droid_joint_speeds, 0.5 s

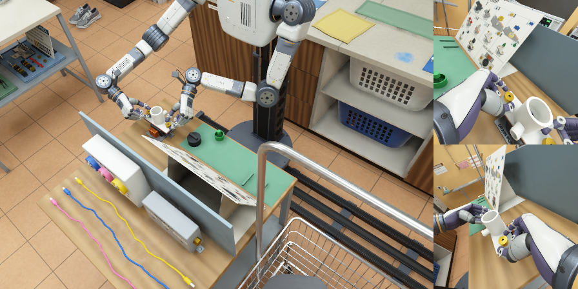R joints 45 25 -29 46 100 -90 -30, 565 -175 78, -60 55 -58, 67 74 0, 17, tips 15 24 124, 16 70 125, 6 43 74, -10 40 66, -21 39 59. L joints 22 -1 -59 92 -43 -88 141, 554 -47 80, 75 -33 -58, -41 -91 0, 17, tips 15 -24 124, 15 -70 125, 6 -43 72, -10 -41 63, -22 -40 57. Torso joints 818. Base. Camera 1075 786 1146, -41 -45 -79, -65 75 -8

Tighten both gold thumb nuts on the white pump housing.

[0.02, -0.01, -0.01, -0.03, 0.00, -0.02, -0.02, 0.87, 0.001, 0.009, 0.000, -0.002, -0.006, 0.000, 0.000, 0.000, 0.000, 0.000, 0.000, 0.000, 0.000, 0.000, 0.000, 0.00, -0.01, 0.00, -0.02, -0.01, 0.01, 0.02, 0.89, 0.000, -0.010, 0.000, 0.000, 0.009, 0.000, 0.000, -0.001, 0.003, 0.000, 0.000, 0.004, 0.002, 0.002, 0.004, 0.000, 0.000, 0.000, 0.000]
